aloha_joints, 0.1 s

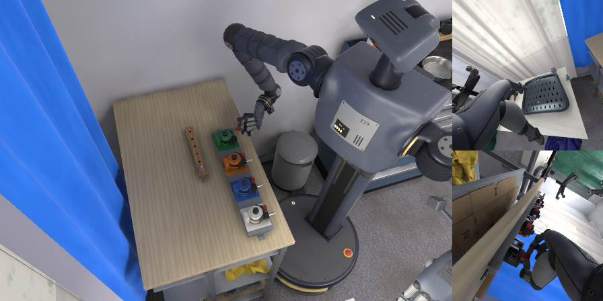R joints 11 80 -122 108 79 96 -114, 177 -415 69, 89 -41 -21, 42 91 -1, 4, tips 18 33 106, 18 60 108, 7 45 63, -10 42 56, -22 42 51. L joints 78 96 -47 134 90 -83 39, 380 360 407, 0 0 -100, -100 0 0, 96, tips 15 12 123, 21 -106 124, 4 -106 125, -13 -107 122, -28 -104 102. Torso joints 855. Base. Camera 809 235 1199, -38 -43 -82, -75 66 0
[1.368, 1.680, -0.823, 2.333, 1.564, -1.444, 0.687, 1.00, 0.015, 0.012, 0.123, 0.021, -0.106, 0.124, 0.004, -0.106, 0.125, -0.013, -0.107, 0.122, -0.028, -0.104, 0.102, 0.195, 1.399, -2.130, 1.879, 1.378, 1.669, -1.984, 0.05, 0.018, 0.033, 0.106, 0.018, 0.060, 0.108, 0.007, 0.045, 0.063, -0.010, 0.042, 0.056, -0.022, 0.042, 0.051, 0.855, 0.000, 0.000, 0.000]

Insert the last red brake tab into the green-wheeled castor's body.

[1.368, 1.681, -0.823, 2.332, 1.564, -1.444, 0.686, 1.00, 0.015, 0.012, 0.123, 0.021, -0.106, 0.124, 0.004, -0.106, 0.125, -0.013, -0.107, 0.122, -0.028, -0.104, 0.102, 0.148, 1.355, -2.077, 1.809, 1.367, 1.696, -1.968, 0.01, 0.018, 0.037, 0.104, 0.019, 0.053, 0.104, 0.007, 0.044, 0.064, -0.011, 0.042, 0.056, -0.022, 0.042, 0.050, 0.855, 0.000, 0.000, 0.000]
